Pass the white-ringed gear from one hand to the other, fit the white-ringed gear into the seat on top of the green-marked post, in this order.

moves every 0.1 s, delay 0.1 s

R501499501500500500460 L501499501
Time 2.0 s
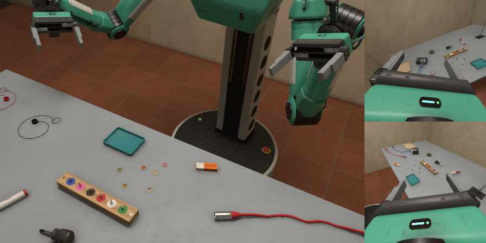C542 R408622466540530413414481453110e426659579 L558595394431520431440538571110e600673456

R505500496501501500460
R512501490502501500460
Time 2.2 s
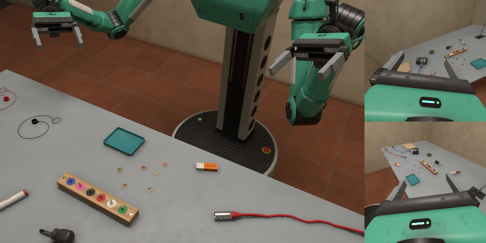C542 R408622466540530413414481454098e426659579 L558595394431520431440538571110e600673456

R521504482504502500460
R529507475506503500475
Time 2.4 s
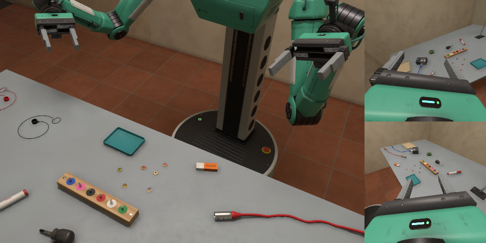C542 R411622463539532414413482454058e426659578 L558595394431520431440538571110e600673456

R535509470506503500500e504504478
R538509467506503500500e507506472
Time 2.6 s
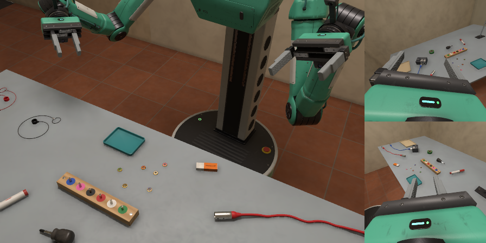C542 R417624457537536414412484455044e426659575 L558595394431520431440538571110e600673456

R540511466507504500500e508505470
R540512466506504500500e509504469
